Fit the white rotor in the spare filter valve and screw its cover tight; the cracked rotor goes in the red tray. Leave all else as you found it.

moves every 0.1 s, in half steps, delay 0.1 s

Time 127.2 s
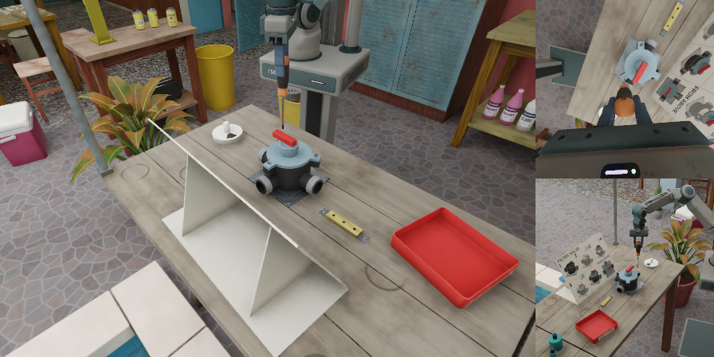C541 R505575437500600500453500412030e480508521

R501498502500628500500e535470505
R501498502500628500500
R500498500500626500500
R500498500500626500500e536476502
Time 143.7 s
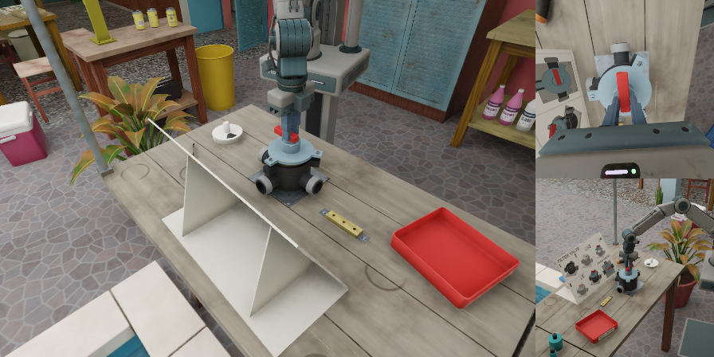C541 R510609421500600500574500567018e506513501

R486496502
R488498495
R493498490
R503498487
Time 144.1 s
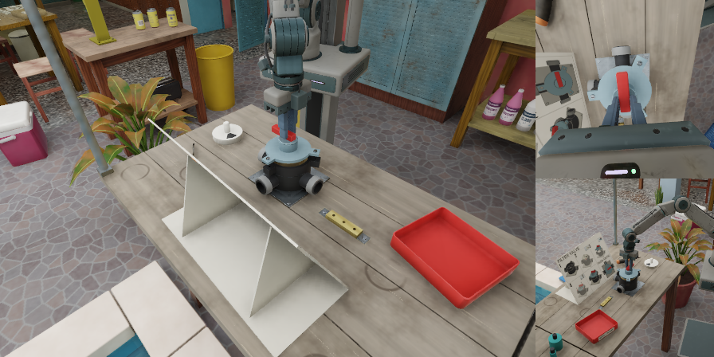C541 R508609421500600500574500567018e504513501

R510498491
R514498498
R511496509
R506496515
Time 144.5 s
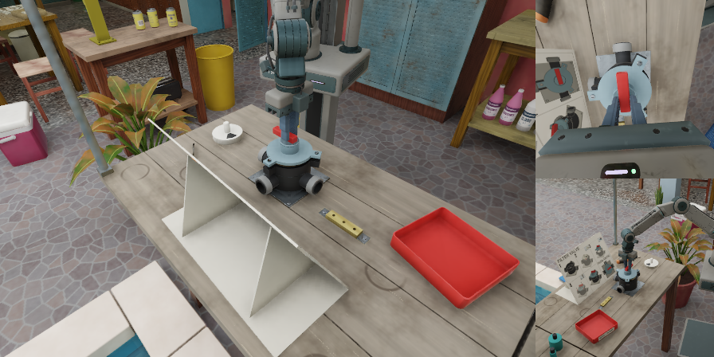C541 R510609420500600500574500567018e505513500

R496496514
R488498510
R485498500
R488498493
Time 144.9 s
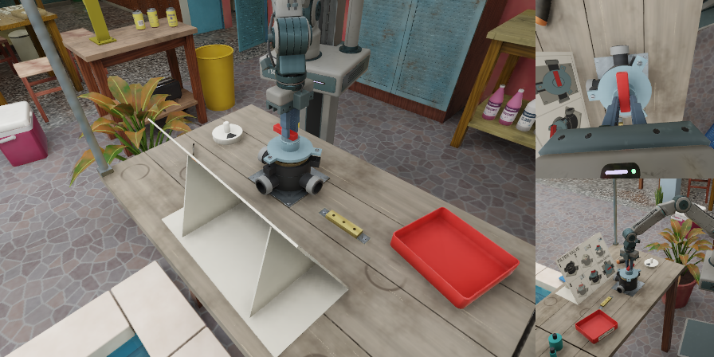C541 R509608422500600500574500567018e505512502

R496498487
R504498486
R512498492
R515496500
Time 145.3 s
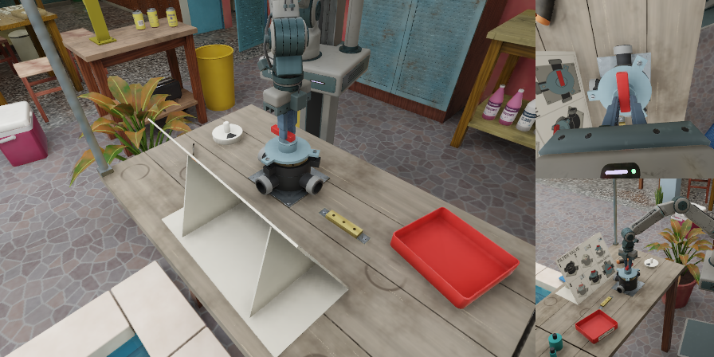C541 R509608419500600500574500567018e505514500

R511498509
R504498515
R496498514
R490496509
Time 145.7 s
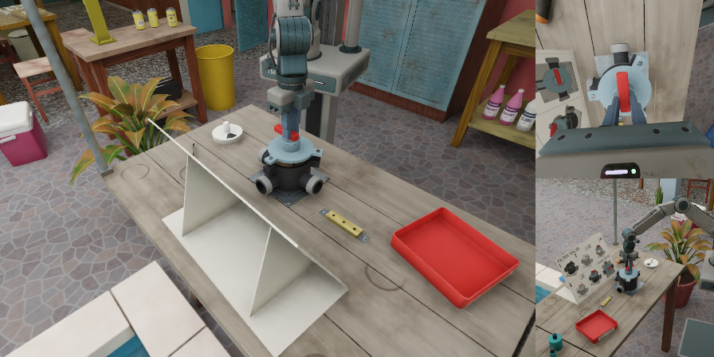C541 R510608421500600500574500567018e506512502

R488498501
R488498493
R494498487
R503498487
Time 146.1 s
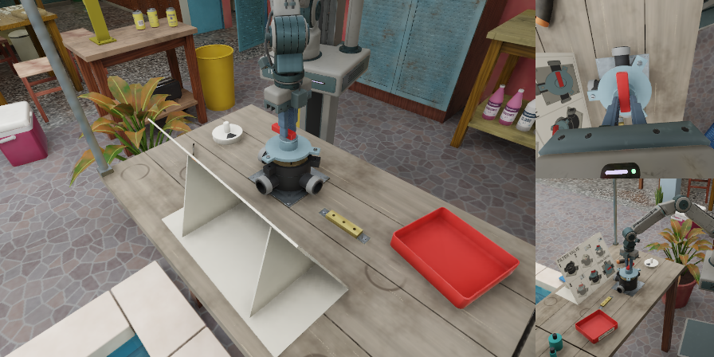C541 R508608421500600500574500567018e505512501

R512498492
R515498500
R511498509
R506498515
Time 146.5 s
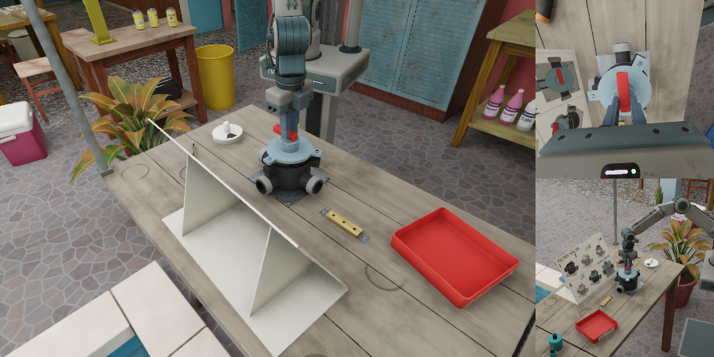C541 R510608420500600500574500567018e506513501

R497496513
R490498509
R486498502
R486498496
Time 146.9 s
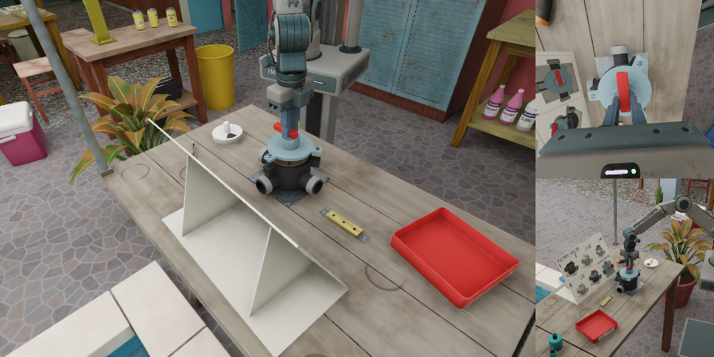C541 R509607422500600500574500567018e505511502

R495498489
R504498484
R512498490
R515498500
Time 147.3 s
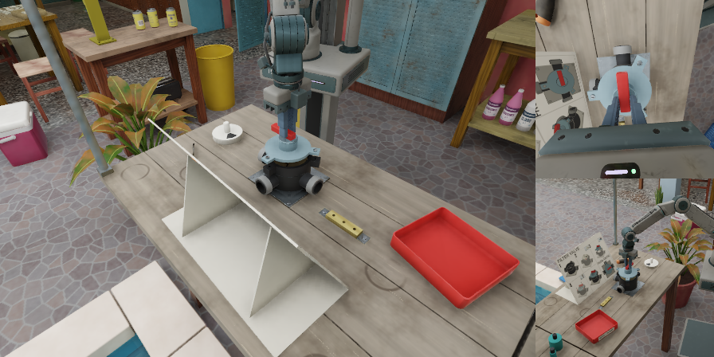C541 R509607420500600500574500567018e506513500

R511498509e498492507
R506498513
R496498514
R491498511
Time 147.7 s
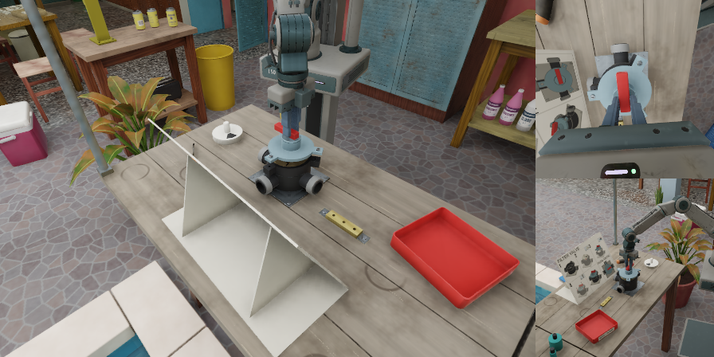C541 R510607421499600500574501567018e505511502

R488498501
R486498494
R494498487
R505494488
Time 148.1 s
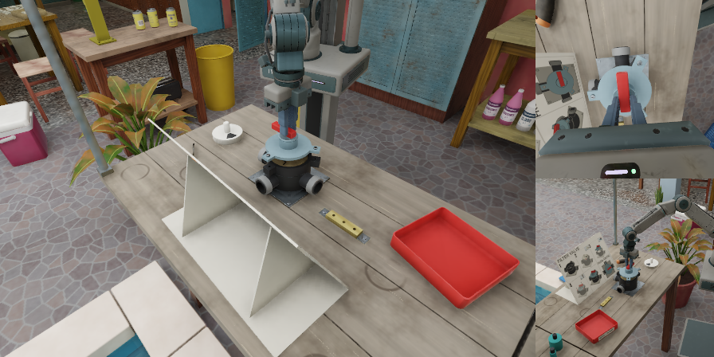C541 R508607421500600500574500567018e504512501

R511494495
R511492501
R508494506
R503492510
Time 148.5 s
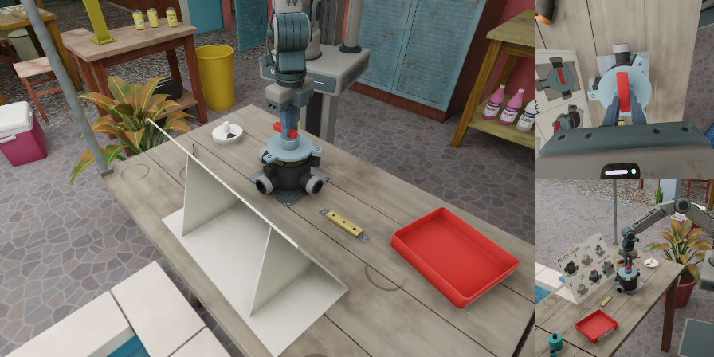C541 R510606420500600500574500567018e505512501

R498494507
R493494504
R494496500
R498496499
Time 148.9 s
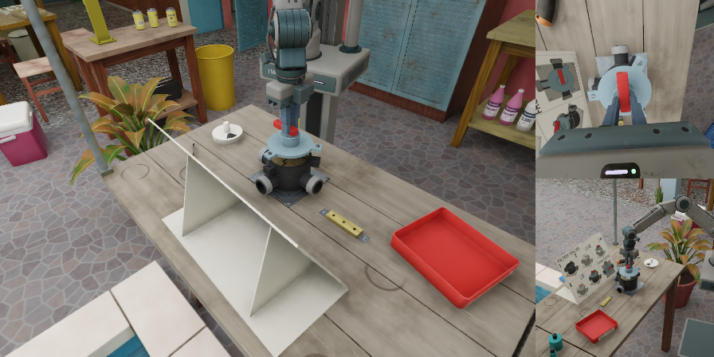C541 R509605421500600500574500567018e505511502

R501496498
hold
hold
hold
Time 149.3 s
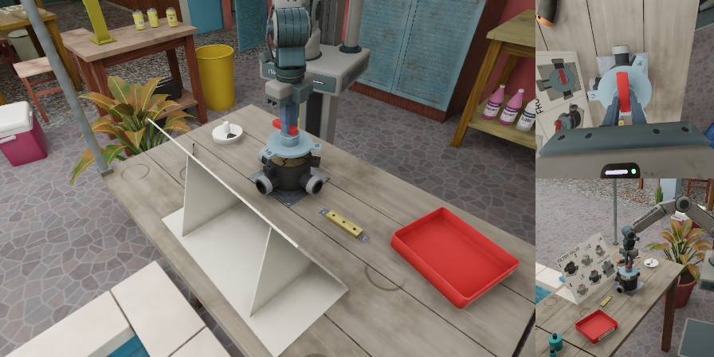C541 R509604421500600500574500567018e505511502

R502480499
R504458499
R513430496
R523412494
R542406486e522486506
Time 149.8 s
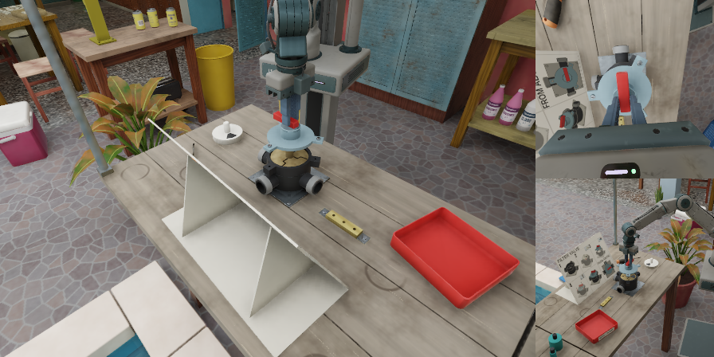C541 R511594420500600500574500567018e508508504

R561414479
R579442472
R595470467
R601508466
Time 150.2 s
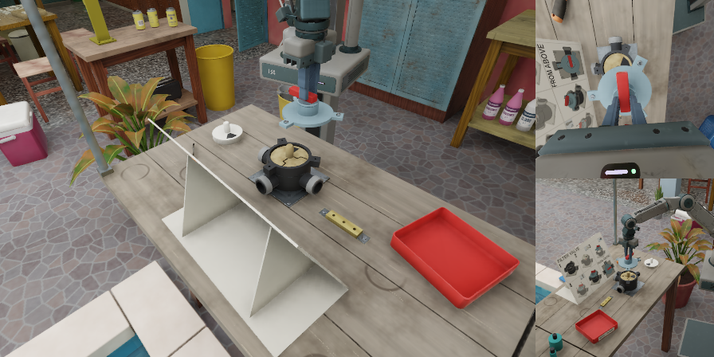C541 R524579416500600500574500567018e516509501

R599536466
R589562469
R582578473
R568592477e531554462
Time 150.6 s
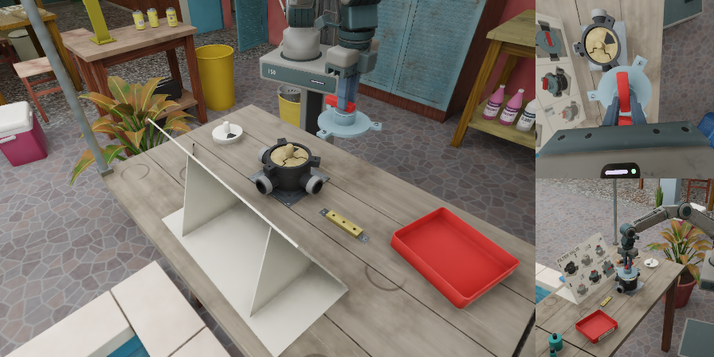C541 R544588409500600500574500567018e526518493

R559600480e525558464
R547606483
R538610487
R527608493
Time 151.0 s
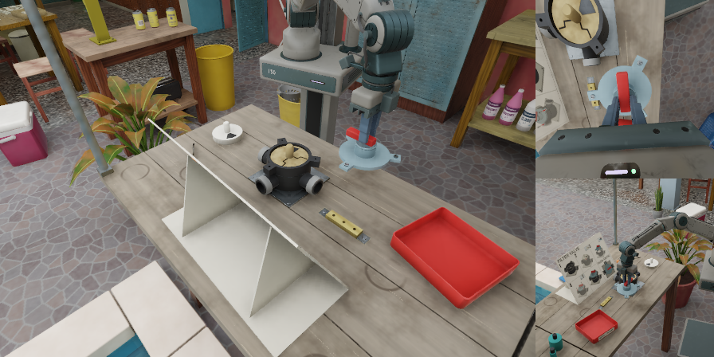C541 R555609405500600500574500567018e532530486

R519600495
R510580497
R504558499
R501538502
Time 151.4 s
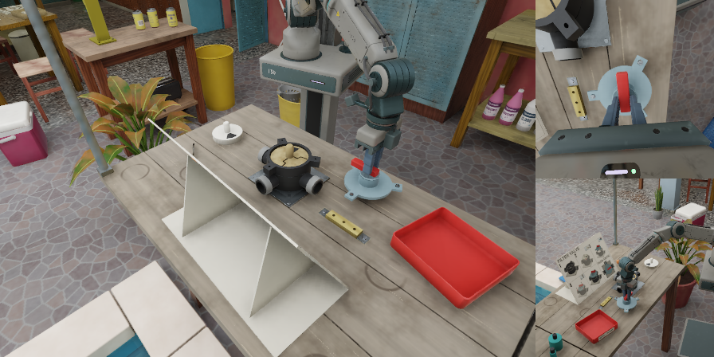C541 R559628404500600500574500567018e534539482

R501524502
R500516500
R500510500
hold
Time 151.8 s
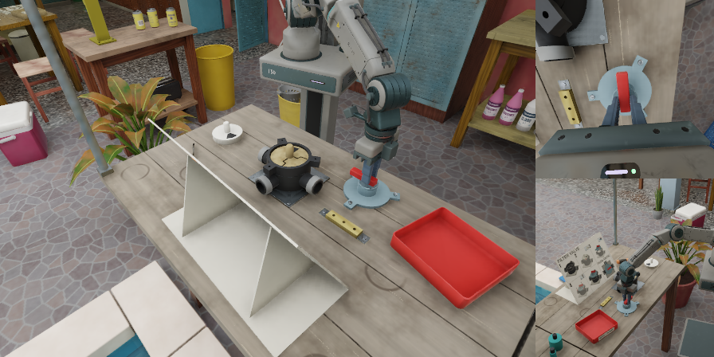C541 R559633404500600500574500567018e534541482

hold
R500502500
hold
R500502500500500500527
hold
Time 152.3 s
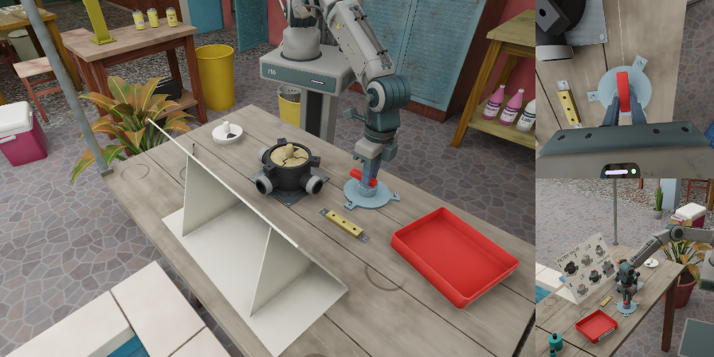C541 R559633404500600500574500567021e534541482

hold
hold
R498496501
R494480502501498502500
R487464504499490504500e488476508
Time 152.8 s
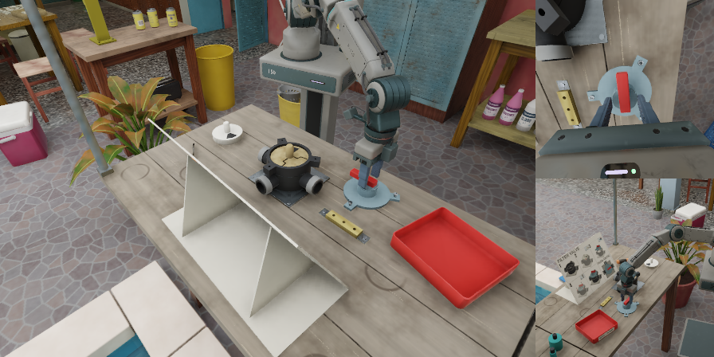C541 R559632404500600500574500567045e534541482

R466452512496474509500
R441452519494456516500
R414454526493438527500
R399458532495424533500
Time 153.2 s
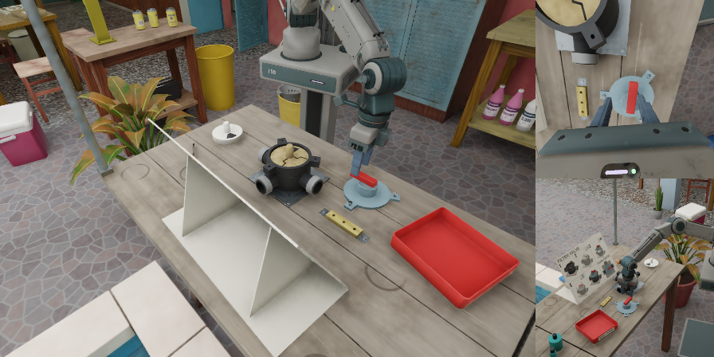C541 R548623407489599495551510585045e529529487

R387462535498420538500
R385462534503418541500
R387464534508420545500e472442543
R393466534513424546500
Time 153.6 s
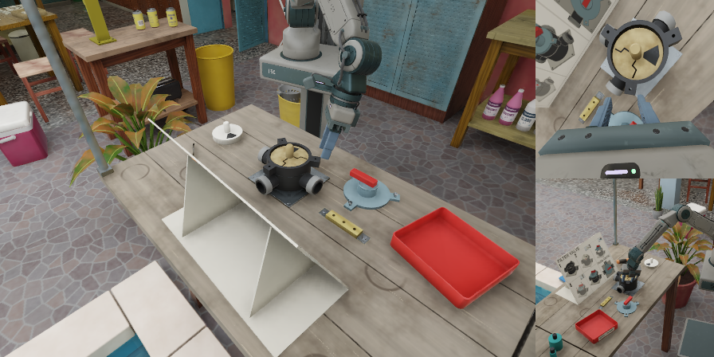C541 R525615414467593483493515599045e523514496

R409480530513438540500
R427498522513452532500
R456524512510472520500
R479540506505486511500
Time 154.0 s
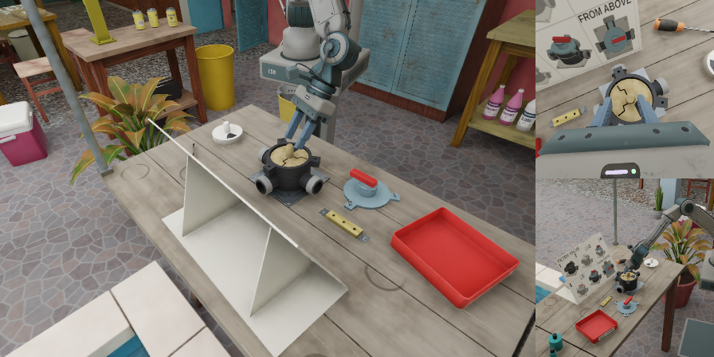C541 R509614419454586476456501590045e521509500

R494540502
R501528502500500500469
R501516502
hold
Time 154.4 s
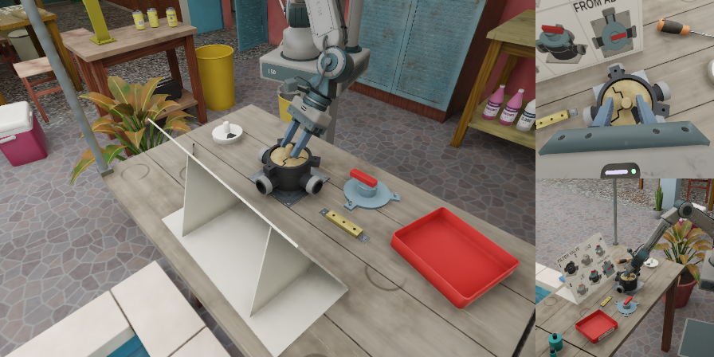C541 R509620419453585476455500589025e522512498

R502502499500500500500
hold
R502502499500500500493
R502502499500500500504
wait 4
R502494499
R502482499
R502466499
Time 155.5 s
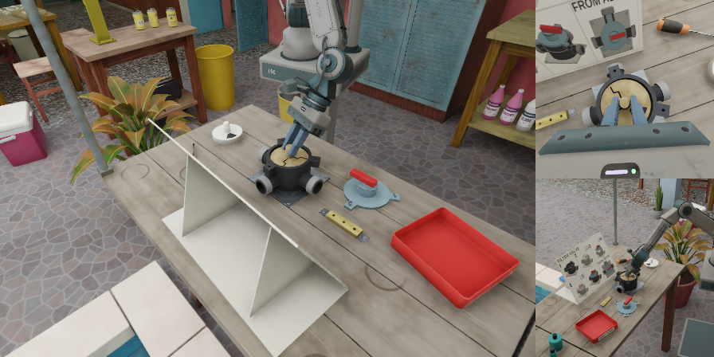C541 R508620419453585476455499589020e522511498

R503454497
R515450487501494498500
R532452472503484495500
R557466451505472495500e492508494
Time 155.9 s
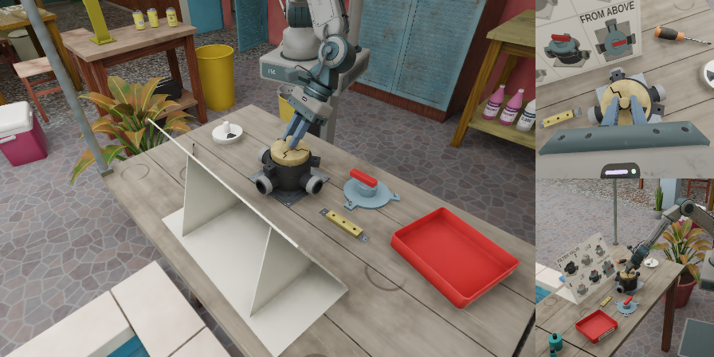C541 R511611418454586476452499588020e521508501

R577480433507462494500
R592496420508456492500
R599502416508454492500
R601508416504452493500
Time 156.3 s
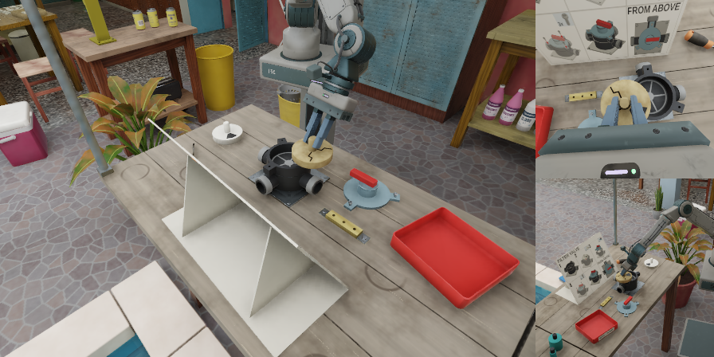C541 R527608404466589470430498572020e522516495

R603510415502450493500
R603512413501450496500e525582454
R603514413499450496500e531592454
R601516414495450497500
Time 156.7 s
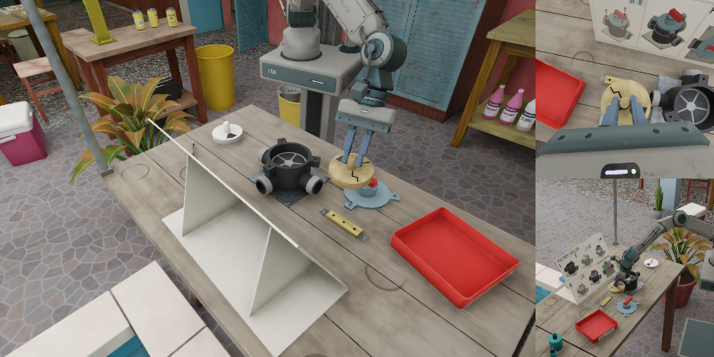C541 R547610387481591463410499544020e527533485

R597516417493452498500
R572512438493464498500
R545510460496478499500
R530504473496484499500
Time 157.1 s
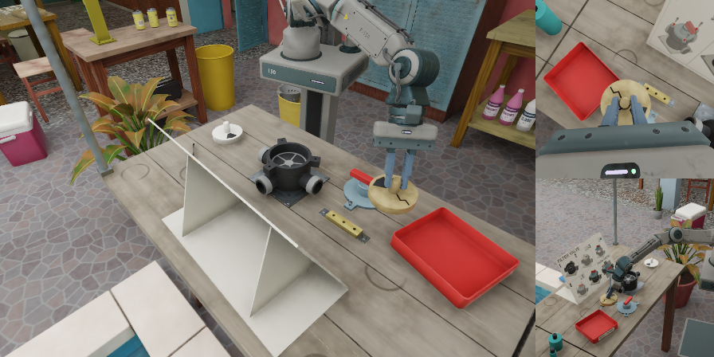C541 R564613372494590457401502516020e538550480

R529504477498486499500
R530504475496486499500
R522506481496490501500e574584504
Re555564505
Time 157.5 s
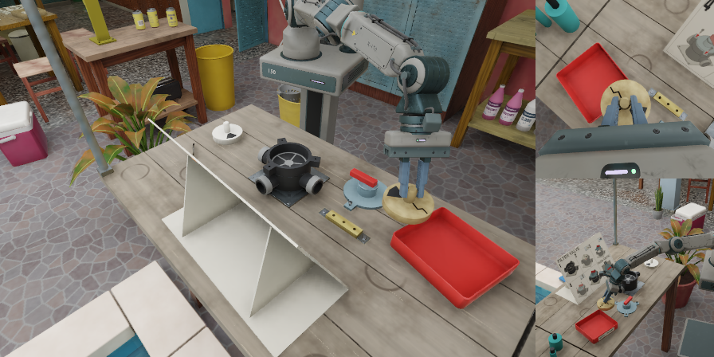C541 R570614367499589455400502506020e549564479

hold
R496496501500500500500
R496498501
hold
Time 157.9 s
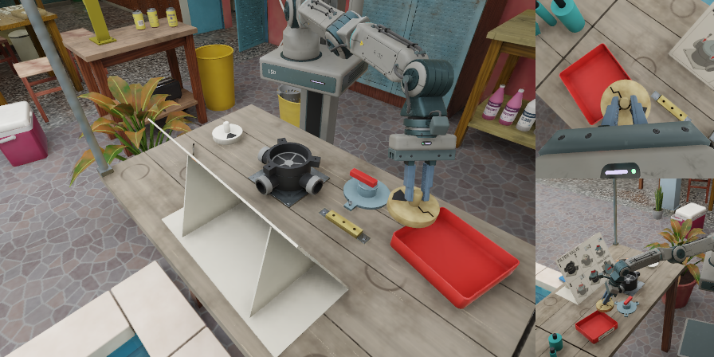C541 R571615367499589454400502505020e552567480

R501500498e491492496
R507498494493494498500e463448494
R514498492487488497500e447422496
R514502492482486497500e454428498
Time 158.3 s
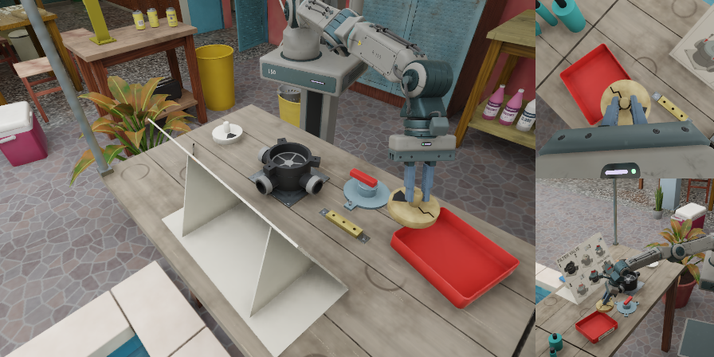C541 R572615366501588452400502502020e546559479

R533504485476480494500
R546506477472474495500
R557508472468472498500
R560510469471476500500
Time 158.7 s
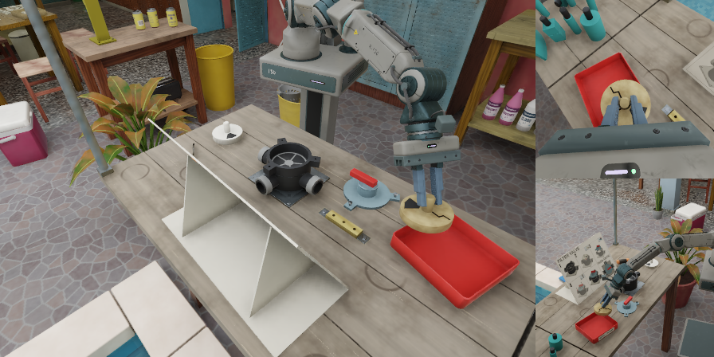C541 R578616363510580440401504489020e542553479

R558510471475482501500
R546506477482486501500
R523502487488492501500
R507498494
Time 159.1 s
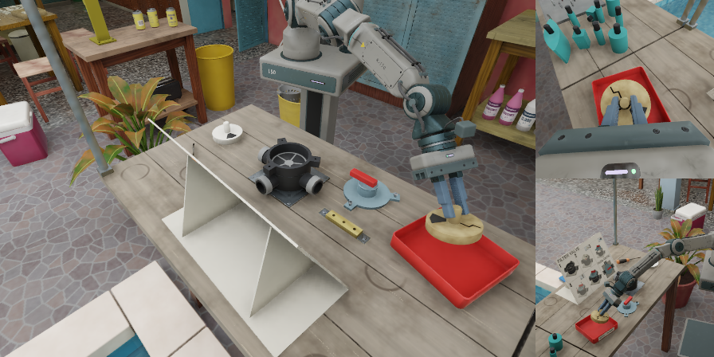C541 R589618357519568430403501474020e546560479

hold
hold
R501500502
hold
hold
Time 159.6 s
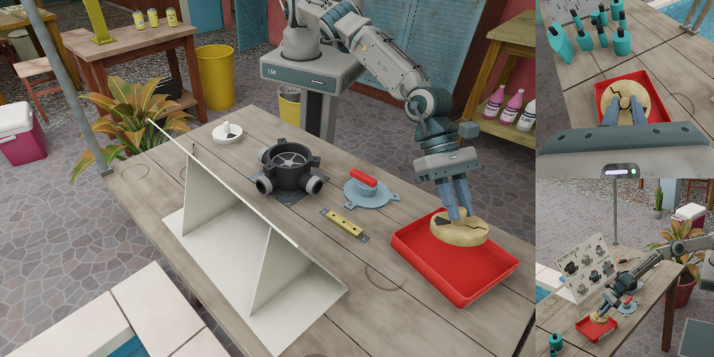C541 R590618356520567428404500473020e547561479

R499512502
R499526502
R497540505
R499542504
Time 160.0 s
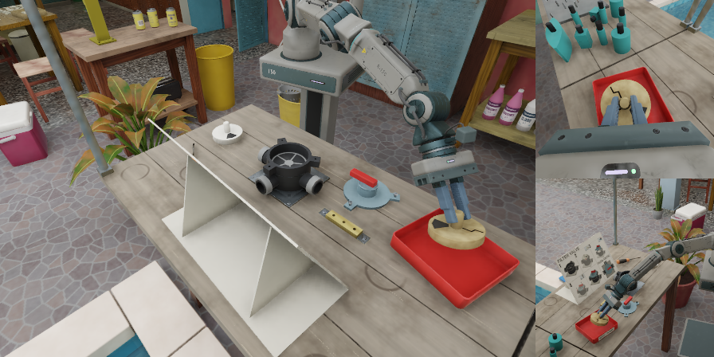C541 R590622357520567428404500473020e547562479

R497540505
R499534502
R499526502
R501520502
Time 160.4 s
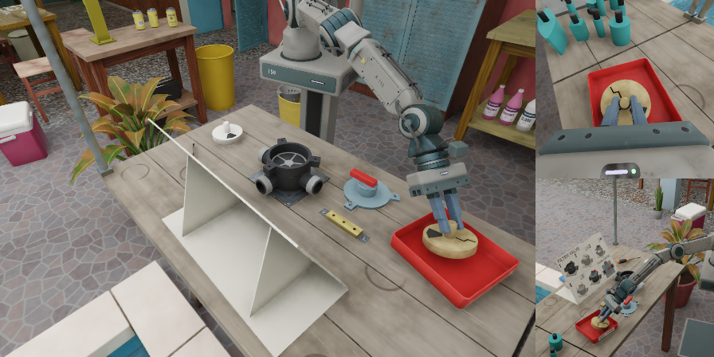C541 R590630358520567428404500473020e548566479

R500516500
R500516500
R498522501
R500526500
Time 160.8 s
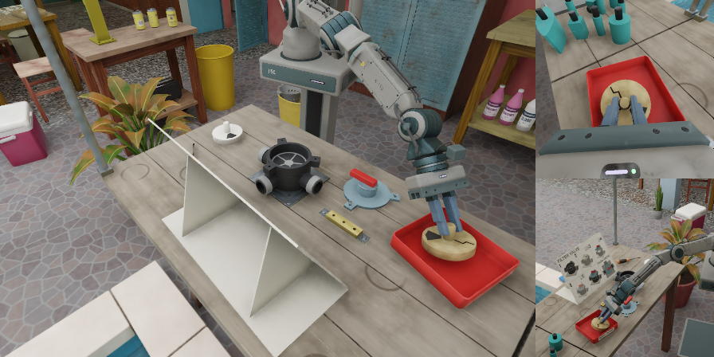C541 R590631357520566428404500473020e548567479

hold
hold
hold
R502524499502500499507
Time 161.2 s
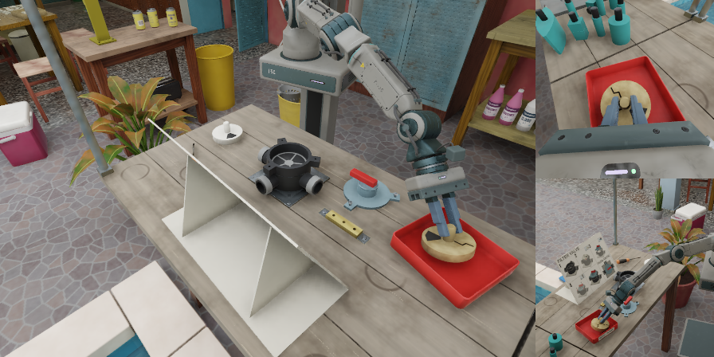C541 R590631357520566427404500473020e548568479

R503522495
R506516490502500499507
R503502489
R502502491
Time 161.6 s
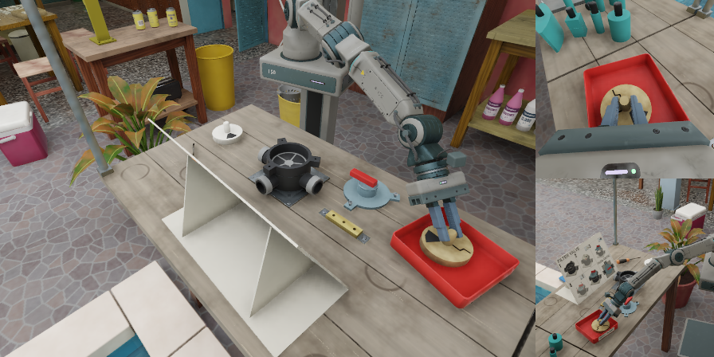C541 R590633356520567428404500473021e551576479

R500502494
Re520532505
hold
hold
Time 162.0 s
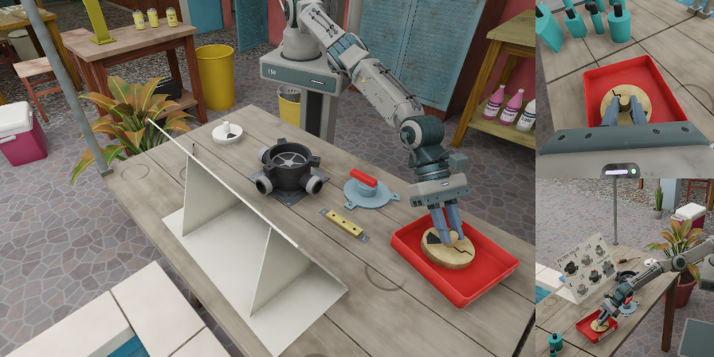C541 R591633355520567428404500473020e554582481

hold
R500502500500500500525
hold
hold
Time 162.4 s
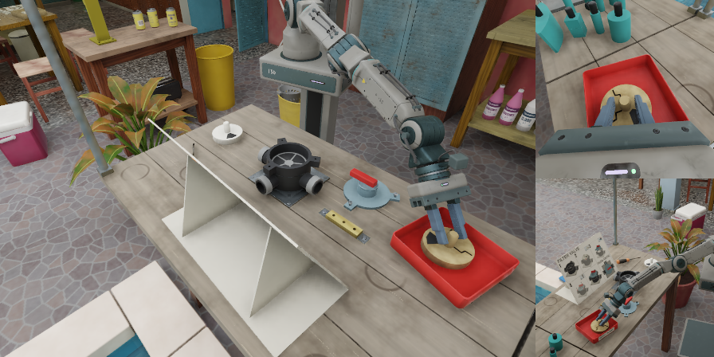C541 R591634355520567429404500473045e555583481

hold
R502490501e482472495
R499484511
R493476521
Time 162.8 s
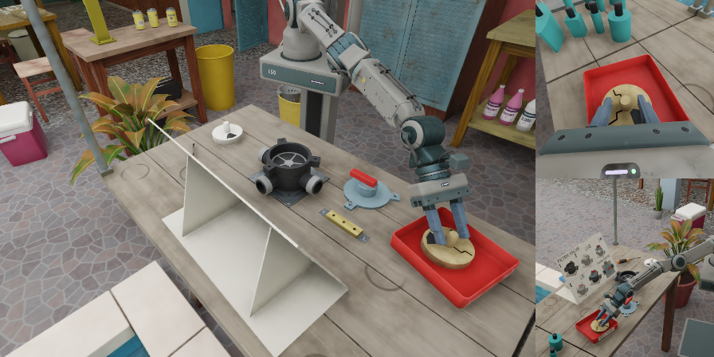C541 R591633355520567428404500473045e554581480

R486476531
R480466547502498499500
R470454564506498500505
R446450581511500503500
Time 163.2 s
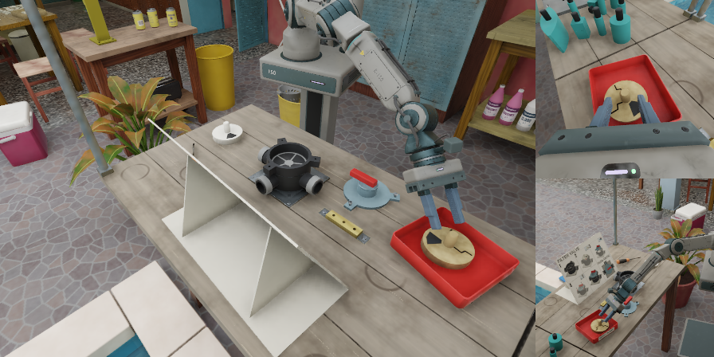C541 R587626364520568429404500473050e542551480

R436456590516500504500
R425468596518500505500
R420478599518500505500
R416484600518500505500
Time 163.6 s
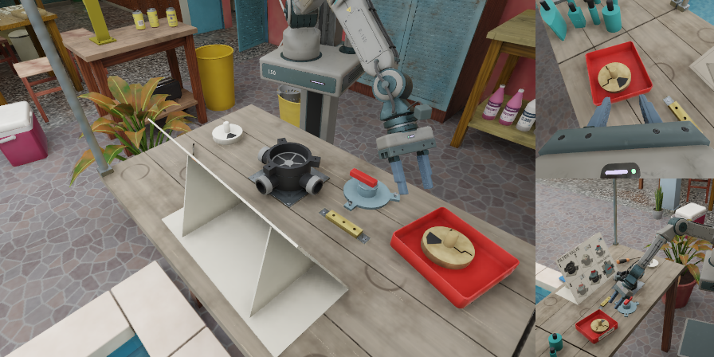C541 R572618383518575436404500474050e533526488

R415486598520498505500
R415488596520498505500
R412490595521498507500
R412492595519498507500
